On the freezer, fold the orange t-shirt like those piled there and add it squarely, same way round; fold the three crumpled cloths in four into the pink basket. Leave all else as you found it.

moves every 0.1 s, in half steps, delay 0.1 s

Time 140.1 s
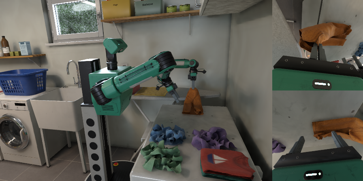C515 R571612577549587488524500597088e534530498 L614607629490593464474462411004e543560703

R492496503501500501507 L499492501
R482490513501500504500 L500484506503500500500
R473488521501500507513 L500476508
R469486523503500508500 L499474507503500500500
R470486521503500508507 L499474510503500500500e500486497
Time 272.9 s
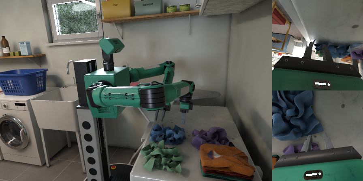C515 R561623507490599503525500597036e511556431 L526628528468568433590500457030e565561651

R497498500500500500500
R497498500 L497498500
hold
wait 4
R499498499 L499500499
hold
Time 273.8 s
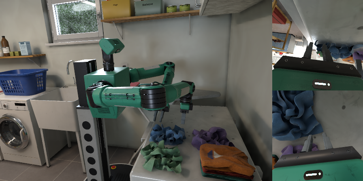C515 R561623507490599503524500597033e512557432 L525628528468567433590500457030e565562650

hold
hold
R499516501499496493500 L490508490500500500497
R499534501497492489500 L482516482
R496544501497490486500 L479522476
R496540501497490486500 L480520475
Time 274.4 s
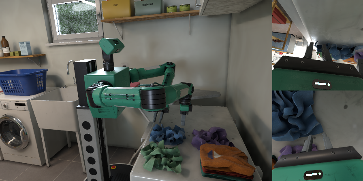C515 R561627507494600501521500598033e512558431 L523630526467567433590500457027e566563647

R496530501 L483514477
R499518501 L486506480
R499512501 L487502482e506498475
R497512503 L487502482
R497512500e504504504 L489502480
